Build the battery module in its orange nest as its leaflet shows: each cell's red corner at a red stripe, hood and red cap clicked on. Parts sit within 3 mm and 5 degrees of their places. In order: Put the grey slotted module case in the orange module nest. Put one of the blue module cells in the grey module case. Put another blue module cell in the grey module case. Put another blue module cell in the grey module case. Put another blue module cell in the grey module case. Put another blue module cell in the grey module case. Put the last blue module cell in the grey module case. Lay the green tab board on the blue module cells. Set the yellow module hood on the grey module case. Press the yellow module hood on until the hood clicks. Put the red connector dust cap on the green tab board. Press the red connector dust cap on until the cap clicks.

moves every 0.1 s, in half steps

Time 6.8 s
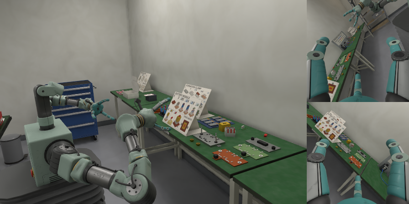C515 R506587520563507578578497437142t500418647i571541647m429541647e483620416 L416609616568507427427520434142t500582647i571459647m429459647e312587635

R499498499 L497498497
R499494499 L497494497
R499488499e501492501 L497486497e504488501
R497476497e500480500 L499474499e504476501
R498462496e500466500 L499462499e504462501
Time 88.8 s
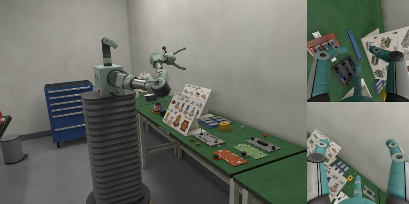C515 R548534681574507566567497426142t500418647i571541647m429541647e508567582 L517638844552580531562440550064t500540646i534480647m465480647e416582828

L548466453483454504500e595488475
L538478455485456505500
L530486460486458503500
L521494466490464502500
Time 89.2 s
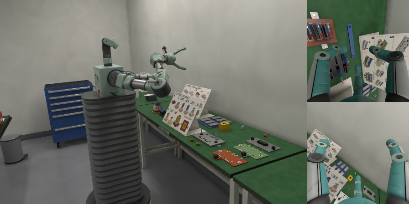C515 R548534681574507566567497426142t500418647i571541647m429541647e508567582 L525635837542584535548447570064t500540646i534481647m465480647e430580824

L515498474493472501500
L510498482496482500500
hold
hold
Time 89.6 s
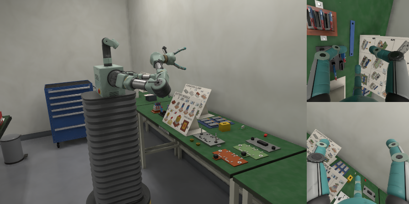C515 R548534681574507566567497426142t500418647i571541647m429541647e508567582 L527635834537585537539449577064t500540646i534481647m465480647e435580822

L496498498
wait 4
L497498501
hold
hold
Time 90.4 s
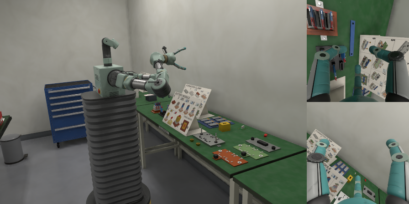C515 R548534681574507566567497426142t500418647i571541647m429541647e508567582 L527635834537585537539450577064t500540646i534481647m465480647e435580822

hold
hold
B499503497
B497509492
B494516486
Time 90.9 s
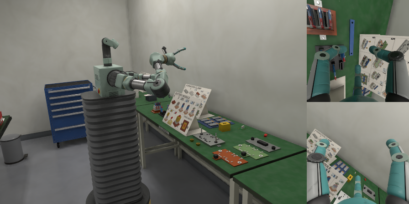C515 R547534679575507565566497425142t500418647i571541647m429541647e506567583 L528635833537585537540450577064t500540646i534481647m465480647e435580823

B492522480
B490528474
B488534468
B486540463
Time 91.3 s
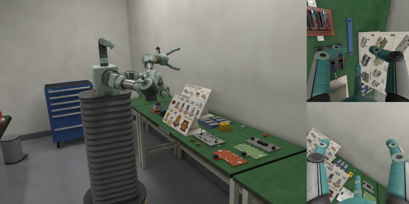C515 R536534679580507559559497420142t500418647i571541647m429541647e490567585 L530635833540585534546450573064t500540646i534481647m465480647e437580830

B485545458
B483550454
B482555450
B481559446
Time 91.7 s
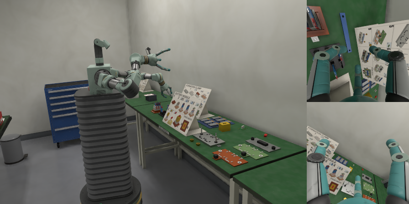C515 R519534678588507547547497412142t500418647i571541647m429541647e461567592 L534635832544585528556450566064t500540646i534481647m465480647e442580841

B480562442
B479565440
B478568438
B478570436
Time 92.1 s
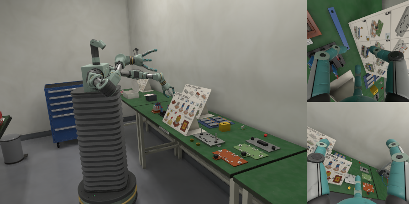C515 R496534682595507530531497405142t500418647i571541647m429541647e425567606 L540635830549585519567450555064t500540646i534481647m465480647e450580855

B478570435
B478571435
B478571435
B478570436
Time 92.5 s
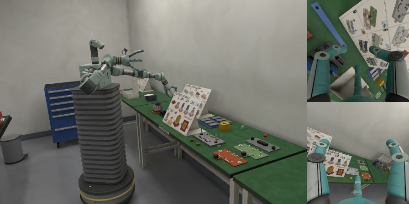C515 R474534690599507512512497401142t500418647i571541647m429541647e389567629 L545635827551585509576450541064t500540646i534481647m465480647e462580869

B478568437
B479566439
B480564442
B480561445
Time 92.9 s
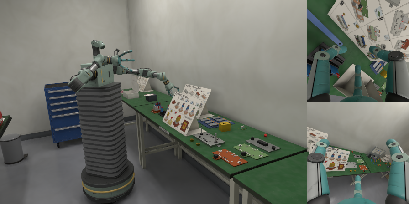C515 R455534701600507494494497400142t500418647i571541647m429541647e361567657 L550635824552585500582450527064t500540646i534481647m465480647e475580879

B481557448
B483552451
B484547456
B486542461
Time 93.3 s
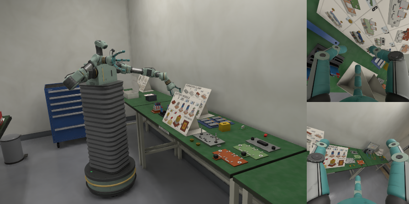C515 R443534713598507480480496402142t500418647i571541647m429541647e341567683 L553635820552585493585450515064t500540646i534481647m465480647e487580886

B488537466
B489531471
B491525477
B493518483
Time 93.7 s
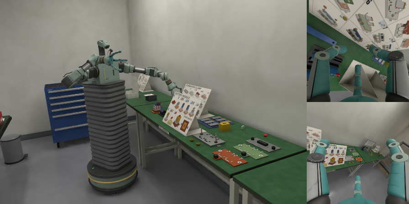C515 R436534720596507472472496404142t500418647i571541647m429541647e332567700 L554635818551585488586450508064t500540646i534481647m465480647e495580889

B496512489
B498506495
hold
hold
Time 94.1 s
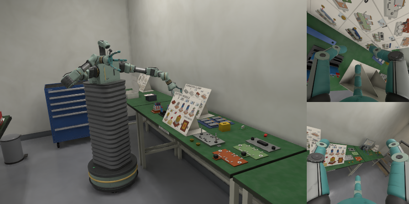C515 R435534720595507471471497404142t500418647i571541647m429541647e330567704 L555635817551585488586450507064t500540646i534481647m465480647e497580889

hold
hold
hold
hold
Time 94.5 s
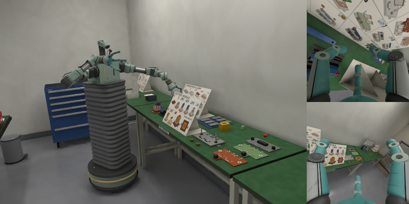C515 R434534720595507471471497404142t500418647i571541647m429541647e330567704 L554635817551585488586450507064t500540646i534481647m465480647e497580890

hold
L498498501
hold
hold
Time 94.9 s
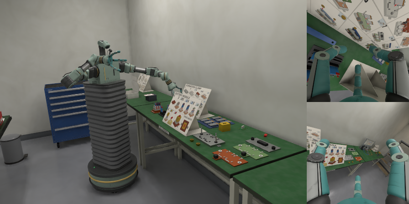C515 R435534720595507471471497404142t500418647i571541647m429541647e330567704 L555635817551585488586450507064t500540646i534481647m465480647e497580890

hold
hold
L490500500501496504500
L479504495501492509500
L467508485501486514500
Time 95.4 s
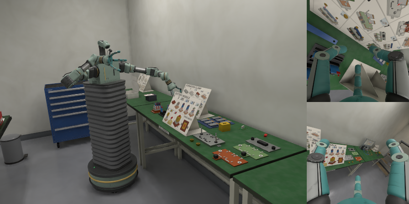C515 R434534720595507471471497404142t500418647i571541647m429541647e330567704 L553636817549587489587452509064t500540646i534481647m465480647e497580889

L455512476501482519500
L443514465504476522500
L434516456505472524500
L428516451506468525500
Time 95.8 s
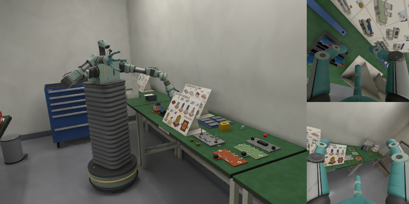C515 R434534720595507471471497404142t500418647i571541647m429541647e330567704 L544639811539592497591463521064t500540646i534481647m465480647e497580881

L425514448508468524500
L429512450508470521500
L436510455508474519500
L448506466506480515500
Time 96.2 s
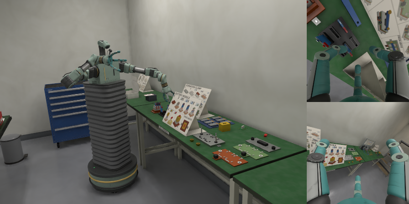C515 R434534720595507471471497404142t500418647i571541647m429541647e330567704 L533641804528596506590472533064t500540646i534481647m465480647e497580869

L461504477505484511500
L476502488
hold
hold
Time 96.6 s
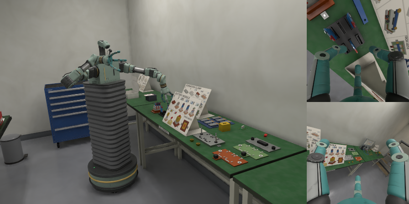C515 R434534720595507471471497404142t500418647i571541647m429541647e330567704 L528642801523597510589475539064t500540646i534481647m465480647e496579863

hold
hold
L502510503
L505524504498500501500
L507542507
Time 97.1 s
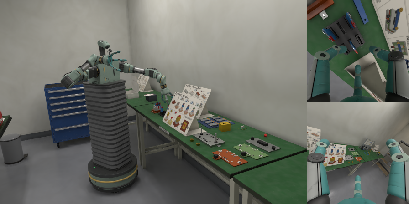C515 R434534720595507471471497404142t500418647i571541647m429541647e330567704 L529645801522597510589476539064t500540646i534481647m465480647e495580863

L510552507500500503500
L511556509
L511556509
L510546507
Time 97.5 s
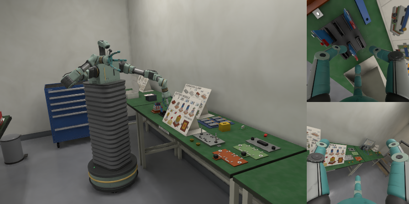C515 R434534720595507471471497404142t500418647i571541647m429541647e330567704 L531654802521597510589477539064t500540646i534481647m465480647e494585862

L507536507
L504520505
L501510504
hold
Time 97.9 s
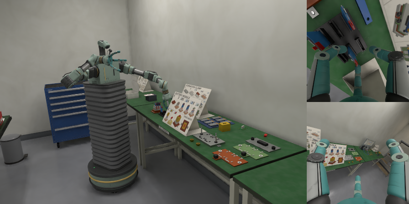C515 R434534720595507471471497404142t500418647i571541647m429541647e330567704 L532658802521597510589476539064t500540646i534481647m465480647e493588861

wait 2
Li496502500m504502500
Li497501501m502501501
Lm502501501
Li498501501m502501501
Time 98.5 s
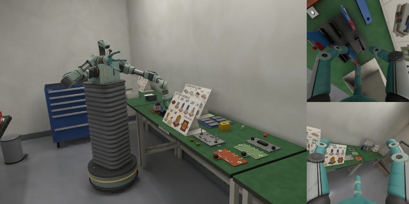C515 R434534720595507471471497404142t500418647i571541647m429541647e330567704 L532658802522597510589476539059t500540646i531482648m468482648e493588861

Li498502501
Li498502501m502501501
Li498501501m502501501
Li497501501m502501501
Lm502502501
Li497501501m502502501
Li498501501m502501501
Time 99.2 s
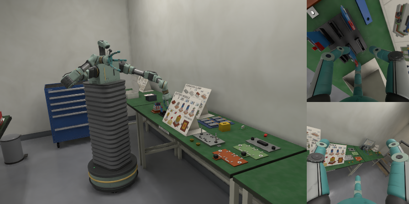C515 R434534720595507471471497404142t500418647i571541647m429541647e330567704 L532658802522597510589476539054t500540646i528484650m471484650e493588861

Li498502501m503501501
Li498502501
Li497501501m503501501
L500488503
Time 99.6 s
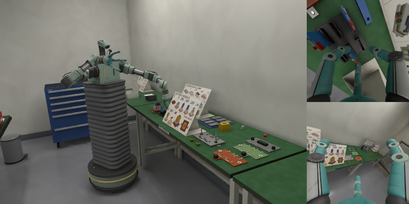C515 R434534720595507471471497404142t500418647i571541647m429541647e330567704 L532658802522597510589476539053t500540646i527485651m472484651e493588861

L500470503i496500500m503500500
L500448503i495500500m505501500
L497428502
L498424504500494500500
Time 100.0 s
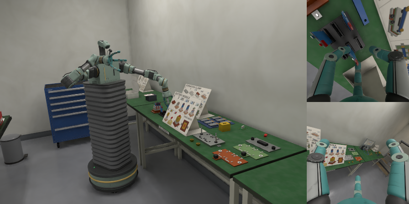C515 R434534720595507471471497404142t500418647i571541647m429541647e330567704 L532652802522597510589476539052t500540646i527484652m473484652e494585862

L498428504497484500500
L497444507497472500500
L499458508499462498500
L500468510499454498500
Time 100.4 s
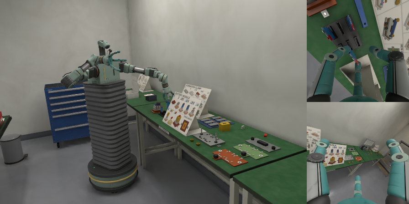C515 R434534720595507471471497404142t500418647i571541647m429541647e330567704 L532641803521597512582476553052t500540646i527484652m473485652e496579863

L500474510499450498500
L499474508497450500500
L497474510499450498500
L497474510499450498500
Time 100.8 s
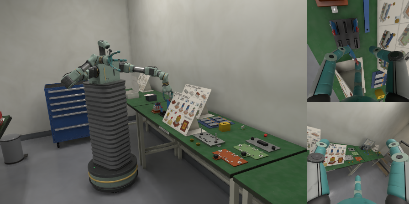C515 R434534720595507471471497404142t500418647i571541647m429541647e330567704 L532638804518597516566476571052t500540646i527484652m473485652e496575861

L498474511499450498500
L498474511497450500500
L499474513497448500500
L498474511497448500500
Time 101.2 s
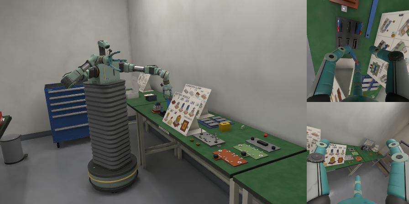C515 R434534720595507471471497404142t500418647i571541647m429541647e330567704 L531634806512597520539477589052t500540646i527484652m473485652e496572859

L498474514498450501500
L498474514498450501500
L498474514497450500500
L498474514497450500500
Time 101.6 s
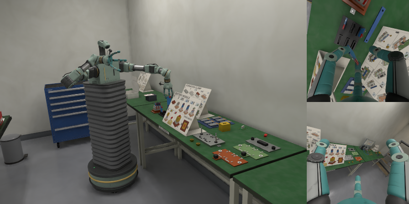C515 R434534720595507471471497404142t500418647i571541647m429541647e330567704 L531631807507597521516478596052t500540646i527484652m473485652e496568859

L496474515497450500500
L495474516497450500500
L495474516497450500500
L496476518498450501500
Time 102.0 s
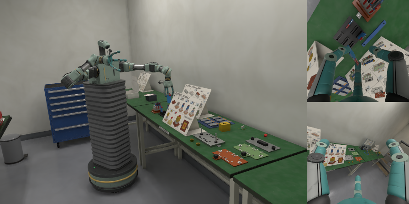C515 R434534720595507471471497404142t500418647i571541647m429541647e330567704 L531627809501598521488479597052t500540646i527484652m473485652e497564860

L494478519498450501500
L491478519498448501500
L491478519498448501500
L491478521496450501500
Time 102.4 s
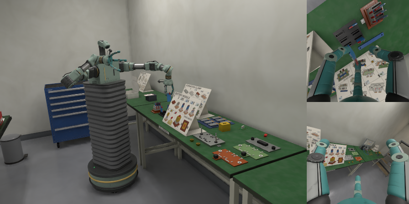C515 R434534720595507471471497404142t500418647i571541647m429541647e330567704 L529623812494598519457480588052t500540646i527484652m473485652e497561862

L489480523496450501500
L488482524497450502500
L489482525498450501500
L487484527498450501500
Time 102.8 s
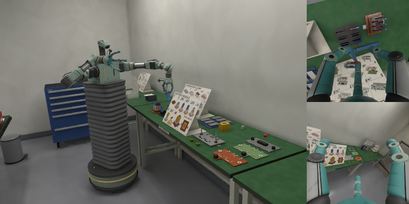C515 R434534720595507471471497404142t500418647i571541647m429541647e330567704 L528620815489598515434481573052t500540646i527484652m473485652e498558867

L484486529498450501500
L482488530497450502500
L481490531497450502500
L477494534498450504500
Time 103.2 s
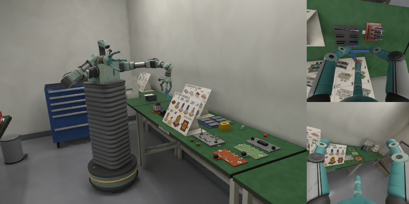C515 R434534720595507471471497404142t500418647i571541647m429541647e330567704 L525619819485598510418482554052t500540646i527484652m473485652e499555875

L476496535500448503500
L473498537500448503500
L471502538500450503500
L469506542498450504500
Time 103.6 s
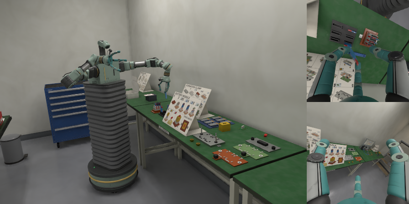C515 R434534720595507471471497404142t500418647i571541647m429541647e330567704 L521619825481598504405480525052t500540646i527484652m473485652e499554884

L467508546498450504500
L462512550500450503500
L457518553500450503500
L452524557500450503500
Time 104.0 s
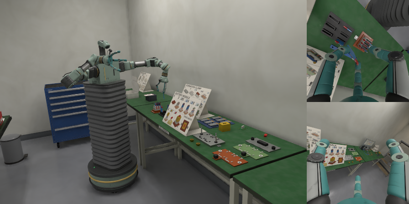C515 R434534720595507471471497404142t500418647i571541647m429541647e330567704 L515622833479598498402479497052t500540646i527484652m473485652e498553896

L447532560500450503500
L446534561501452504500
L447538560501456504500
L453534554501462504500
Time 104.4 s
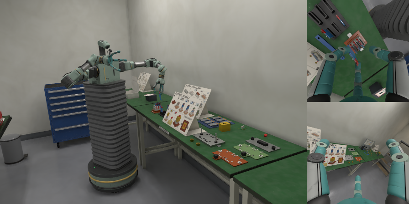C515 R434534721595507471471497404142t500418647i571541647m429541647e330567704 L506628843478597493407477471052t500540646i527484652m473485652e495556910

L462528543500472503500
L472518530501480502500
hold
hold
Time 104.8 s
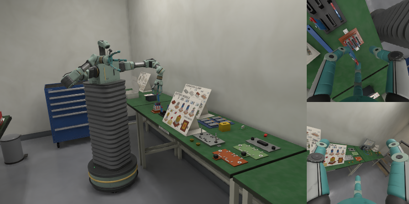C515 R435534721595507471471497404142t500418647i571541647m429541647e330567704 L502632847478597491411477461052t500540646i527484652m473485652e492558918

hold
hold
hold
L497506500496500498500
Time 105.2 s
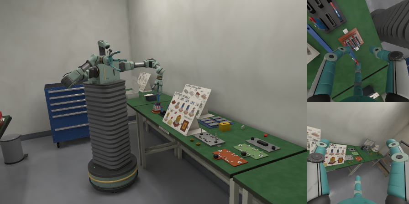C515 R435534720595507471471497404142t500418647i571541647m429541647e330567704 L502632847478597491411476460052t500540646i527484652m473485652e492558918

L496516498493502497500
L492526503486502495500
L491530511481500491500
L490532517477500489500
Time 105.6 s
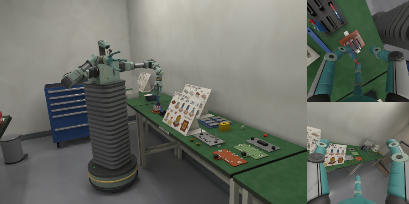C515 R435534720595507471471497404142t500418647i571541647m429541647e330567704 L502636848481597484410476463052t500540646i527484652m473485652e491560921

L490530520477500489500
L490524517481500491500
L492516513485500493500
L495508506
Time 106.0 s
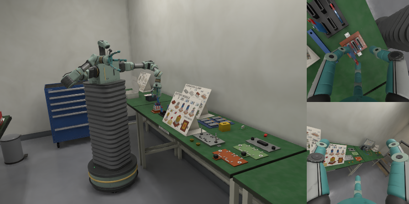C515 R434534721595507471471497404142t500418647i571541647m429541647e330567704 L501640850486595474409477465052t500540646i527484652m473485652e486563929

hold
hold
hold
hold
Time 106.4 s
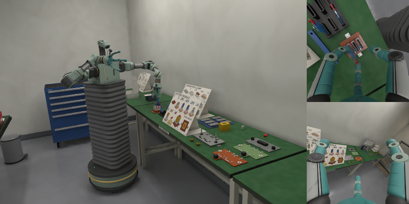C515 R435534720595507471471497404142t500418647i571541647m429541647e330567704 L501641850486595473409477465052t500540646i527484652m473485652e486564930

hold
L498500501
L500504503
L500510503
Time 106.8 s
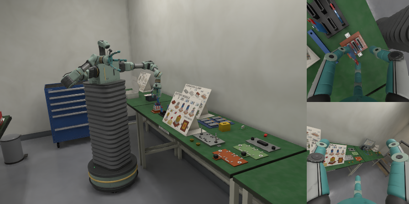C515 R435534721595507471471497404142t500418647i571541647m429541647e330567704 L501641850486595473409477465052t500540646i527484652m473485652e486564930

L498512504
L494508509
L492502513501500502500
L493498507505500504500
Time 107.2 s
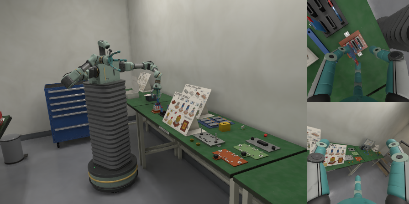C515 R435534720595507471471497404142t500418647i571541647m429541647e330567704 L500643851486595473409477465052t500540646i527484652m473485652e485565930

L499498498511500505500
L505502486519500509500e531490448
L509506479525500511500
L508508477525500511500
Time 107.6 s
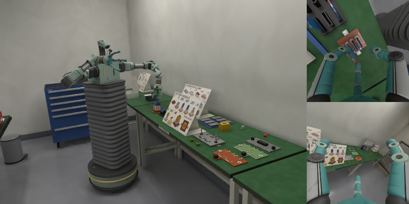C515 R435534721595507471471497404142t500418647i571541647m429541647e330567704 L501644849481597483410476463052t500540646i527485652m473484652e489564924

L508506477520500508500
L504504485512500503500
hold
hold
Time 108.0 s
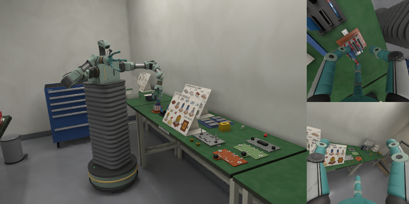C515 R435534720595507471471497404142t500418647i571541647m429541647e330567704 L502645847478597490411476461052t500540646i527484652m473485652e493563916

hold
hold
hold
hold
L498510501498500501500
